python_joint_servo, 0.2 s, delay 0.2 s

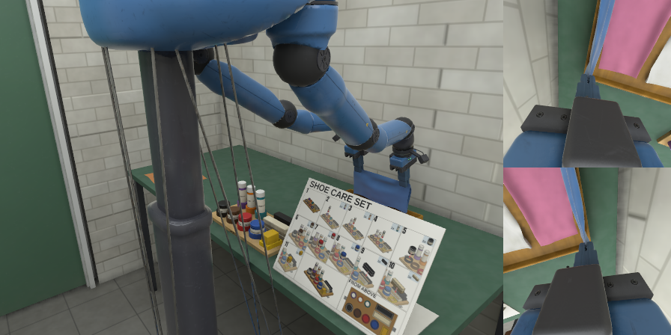R joints -10 47 41 -3 -74 -79, 734 -110 153, 24 0 -97, 97 -1 24, 2. L joints -11 49 38 -3 -73 -79, 737 93 155, 25 0 -97, -97 1 -25, 2. Torso joints 772. Base. Camera -479 -771 680, 57 75 -33, 79 -62 -3
right.servo_j([-0.177, 0.828, 0.710, -0.050, -1.297, -1.375])
right.gripper.move(0.002)
left.servo_j([-0.200, 0.854, 0.663, -0.048, -1.266, -1.376])
left.gripper.move(0.002)
torso.move(0.772)
base.move(0.000, 0.000, 0.000)

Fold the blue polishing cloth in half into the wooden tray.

right.servo_j([-0.175, 0.802, 0.675, -0.050, -1.249, -1.368])
right.gripper.move(0.000)
left.servo_j([-0.207, 0.858, 0.569, -0.048, -1.197, -1.365])
left.gripper.move(0.000)
